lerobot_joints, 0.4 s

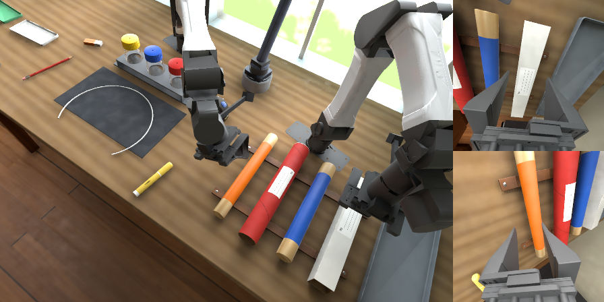R joints 54 51 48 60 69 46, 296 181 70, -9 47 -88, -18 86 48, 49. L joints -47 -6 116 69 91 -36, 183 474 97, 0 2 -100, -19 98 2, 71. Camera 620 388 646, -44 -34 -83, -69 71 8
{"right_j1.pos": 54.2, "right_j2.pos": 51.4, "right_j3.pos": 48.0, "right_j4.pos": 59.8, "right_j5.pos": 69.5, "right_j6.pos": 46.2, "right_grip.pos": 65, "left_j1.pos": -47.2, "left_j2.pos": -6.1, "left_j3.pos": 115.7, "left_j4.pos": 69.4, "left_j5.pos": 90.8, "left_j6.pos": -36.2, "left_grip.pos": 95}

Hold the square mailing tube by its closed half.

{"right_j1.pos": 54.8, "right_j2.pos": 55.2, "right_j3.pos": 44.9, "right_j4.pos": 56.9, "right_j5.pos": 68.3, "right_j6.pos": 48.3, "right_grip.pos": 66, "left_j1.pos": -47.0, "left_j2.pos": -3.6, "left_j3.pos": 122.8, "left_j4.pos": 61.2, "left_j5.pos": 90.4, "left_j6.pos": -36.0, "left_grip.pos": 92}
